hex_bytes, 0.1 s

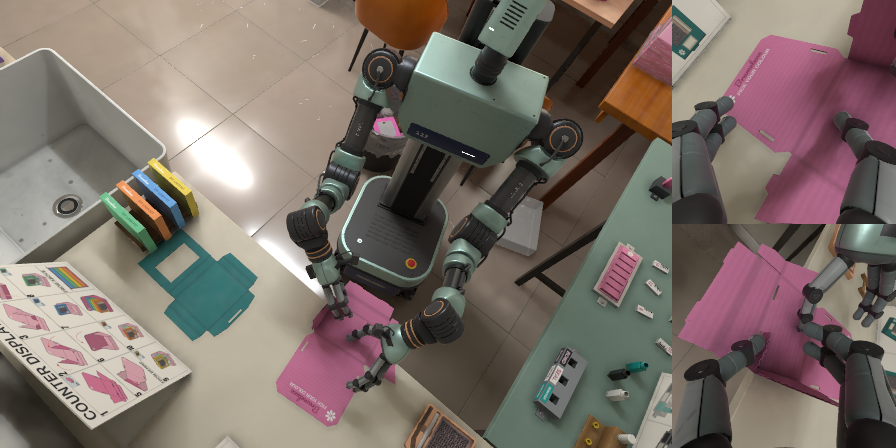R 143 991 282, 45 67 -60, -11 -62 -78, 40, tips 0 -29 145, 12 28 146, -12 28 146. L 165 998 156, -70 67 -25, 1 36 93, 106, tips 0 63 145, 12 -60 147, -12 -60 147. Base. Camera 1039, 11 89 45, 99 -12 0

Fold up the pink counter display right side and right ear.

7C582E8088097BB8DCAEA8008008008008008008008008008008008008008008001EF8007EE804800800800800800800800800800
